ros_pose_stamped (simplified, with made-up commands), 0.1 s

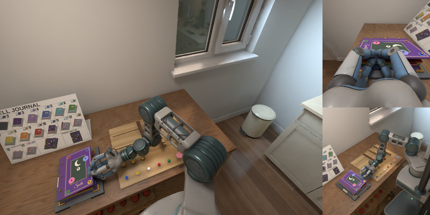R 417 350 81, -5 97 -22, 72 -11 -68, 4, tips 0 -11 156, 11 0 156, 0 12 156, -12 0 157. Base. Camera 18 135 794, 69 -24 -69, -33 -94 0
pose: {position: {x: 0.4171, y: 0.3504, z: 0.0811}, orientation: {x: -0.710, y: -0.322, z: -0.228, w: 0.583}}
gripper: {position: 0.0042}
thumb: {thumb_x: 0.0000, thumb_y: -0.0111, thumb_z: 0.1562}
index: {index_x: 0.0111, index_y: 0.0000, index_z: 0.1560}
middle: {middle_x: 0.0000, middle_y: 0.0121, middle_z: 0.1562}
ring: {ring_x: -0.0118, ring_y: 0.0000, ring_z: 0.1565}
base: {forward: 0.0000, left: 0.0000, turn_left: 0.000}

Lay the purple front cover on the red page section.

pose: {position: {x: 0.4170, y: 0.3506, z: 0.0811}, orientation: {x: -0.711, y: -0.323, z: -0.228, w: 0.582}}
gripper: {position: 0.0054}
thumb: {thumb_x: 0.0000, thumb_y: -0.0134, thumb_z: 0.1563}
index: {index_x: 0.0133, index_y: 0.0000, index_z: 0.1562}
middle: {middle_x: 0.0000, middle_y: 0.0143, middle_z: 0.1564}
ring: {ring_x: -0.0141, ring_y: 0.0000, ring_z: 0.1567}
